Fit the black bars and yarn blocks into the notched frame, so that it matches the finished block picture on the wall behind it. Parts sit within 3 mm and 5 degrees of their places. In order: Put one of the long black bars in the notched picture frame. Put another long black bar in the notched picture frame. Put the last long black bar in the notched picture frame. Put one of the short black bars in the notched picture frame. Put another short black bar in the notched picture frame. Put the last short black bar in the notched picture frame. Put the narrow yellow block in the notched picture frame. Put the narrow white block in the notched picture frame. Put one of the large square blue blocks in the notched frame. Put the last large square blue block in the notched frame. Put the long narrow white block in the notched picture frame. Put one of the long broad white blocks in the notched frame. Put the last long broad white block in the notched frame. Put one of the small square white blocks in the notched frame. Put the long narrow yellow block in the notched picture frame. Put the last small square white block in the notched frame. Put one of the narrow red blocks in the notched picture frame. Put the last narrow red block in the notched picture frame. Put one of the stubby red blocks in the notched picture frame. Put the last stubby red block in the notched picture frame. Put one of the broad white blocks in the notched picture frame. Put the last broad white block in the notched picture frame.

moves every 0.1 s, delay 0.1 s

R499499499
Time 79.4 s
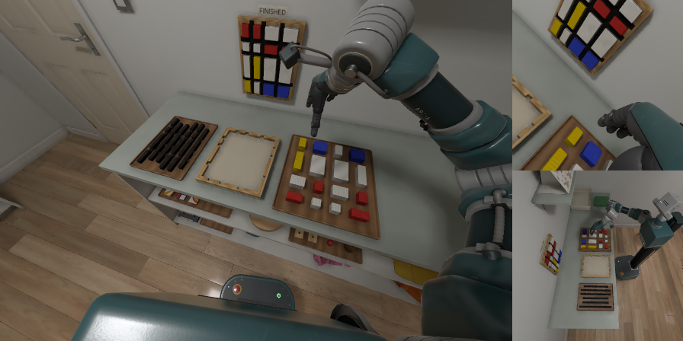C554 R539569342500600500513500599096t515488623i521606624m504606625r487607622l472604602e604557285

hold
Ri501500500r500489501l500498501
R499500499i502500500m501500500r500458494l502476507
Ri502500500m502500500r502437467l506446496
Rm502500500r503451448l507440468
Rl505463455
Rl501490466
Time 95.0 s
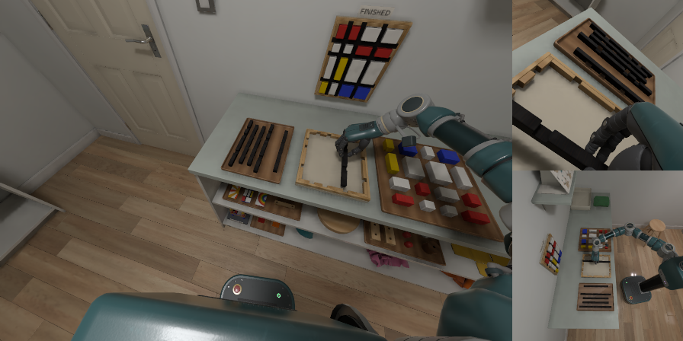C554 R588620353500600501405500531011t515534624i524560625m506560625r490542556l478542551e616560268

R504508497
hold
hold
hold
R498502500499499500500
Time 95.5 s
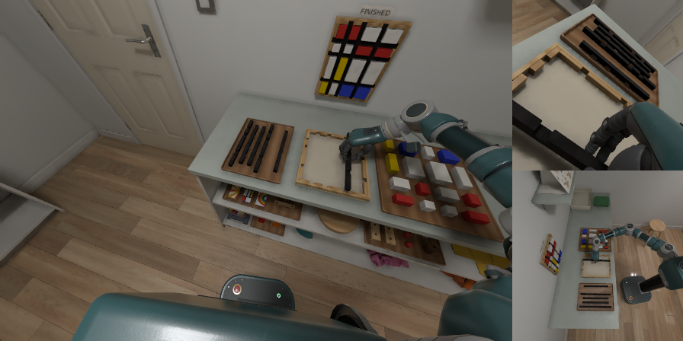C554 R590623352500600501405499531011t515534624i524560625m506560625r490542556l478542551e616561267

R497505500
R497506500499499501500
R498505499e497501506
R499504499
R499503499
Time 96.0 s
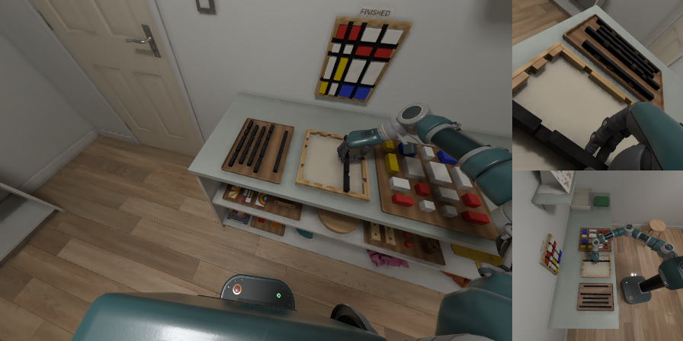C554 R589627352499600499404499529011t515534624i524560625m506560625r490542556l478542551e615562269

R499502499
hold
hold
hold
R498501499
R499503499
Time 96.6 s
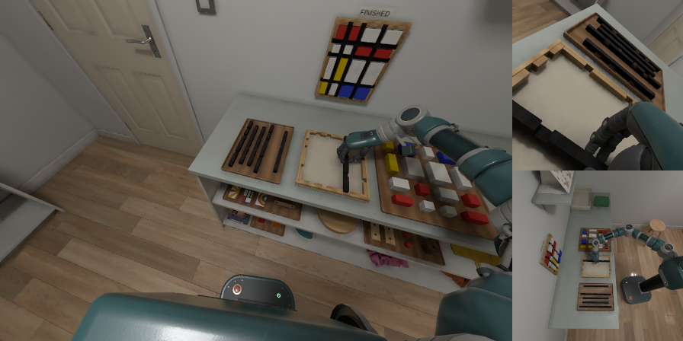C554 R589628352499600499404499529011t515534624i524560625m506560625r490542556l478542551e615563269

R499504499
R499503499
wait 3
Rt500506498i499496499m500497499
Rt501500500i500499500m500499500
Rt500499500i500501500m500501500
Rt500499500i500502500m500502500
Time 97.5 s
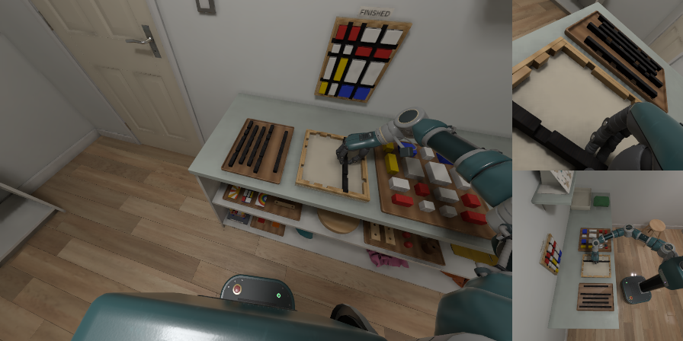C554 R589630352499600499404499529013t515533624i524561626m506561625r490542556l478542551e615564269

R499497499t500499500i500502500m500502500
R499495499
R499491499i500501500
R498487499t500499500r500499502l500499501
R493484500m500501500r500499506l501498505
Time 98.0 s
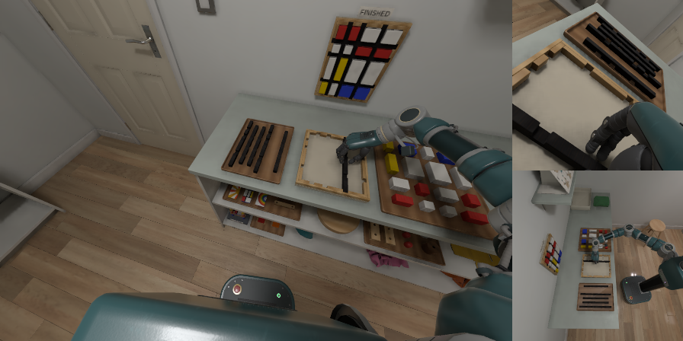C554 R590628352499600499404499529017t515531624i524563626m506563625r490542556l478542551e615563269

R487483503t500499500r500499505l500499504
R476487507l501498504
R465493509500500499500r500500502l501498503e493495512
R457497512r500500502l501499503
R452498514r500500502
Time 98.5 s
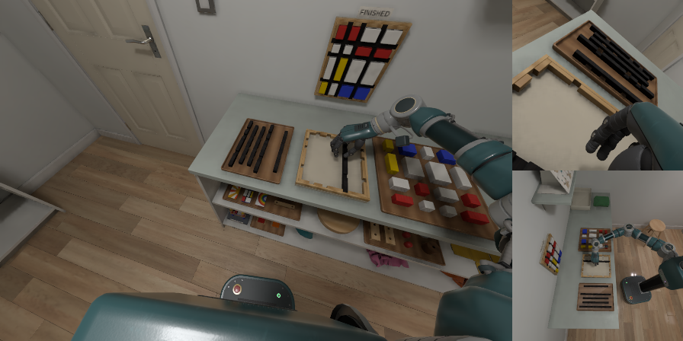C554 R580621355499600499404499529018t515530624i524563626m506564625r490541562l479539557e614560272

R449499514r500500502
R449500514r500500502l500500501e482500522
R449500514r500500502e479499525
R449499514501501499500e478499524
R449499514l500501501e475502525
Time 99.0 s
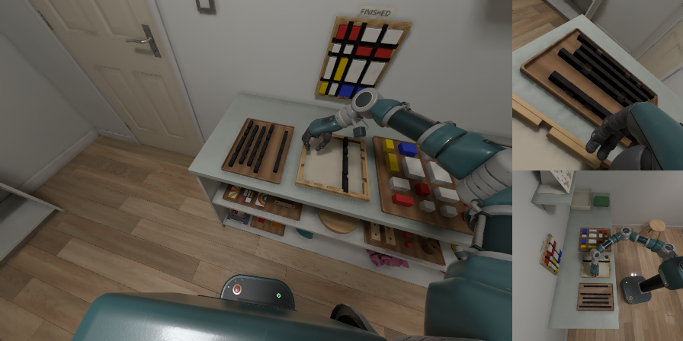C554 R555621363500600499404500529018t515530624i524563626m506564625r490540565l479538559e605560284

R449499514e472501526
R449500514e470500525
R450499514
R454499513
R459500511
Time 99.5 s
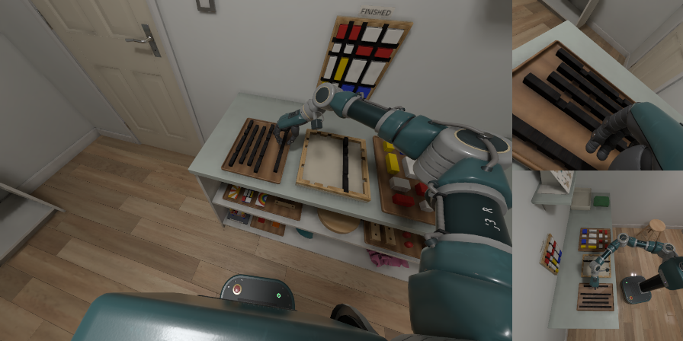C554 R528620372501600499405501530018t515530624i524563626m506564625r490541566l479539560e591559297

R466505508
R473510506
R483513504e484506506
R492513502501500499500
R497509500
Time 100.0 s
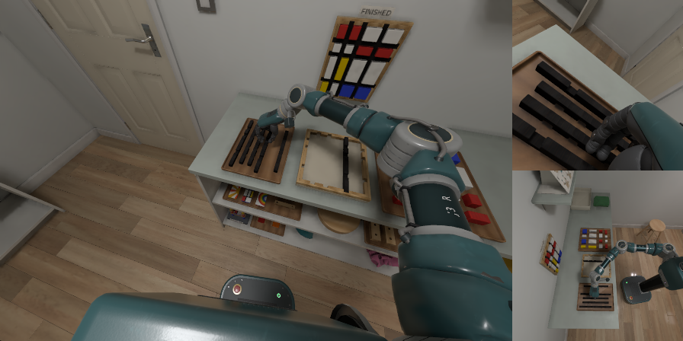C554 R512624377501600500405501530018t515530624i524563626m506564625r490541566l479539560e579562304

hold
hold
hold
R500505499
R500511499
R499511499
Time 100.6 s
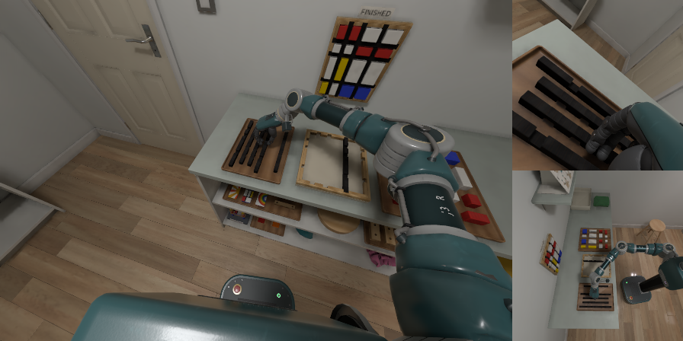C554 R512628377501600500405501530018t515530624i524563626m506564625r490541566l479539560e577563304

R499507499
R500505498
R501504498
Rm501501501
Rm501502501
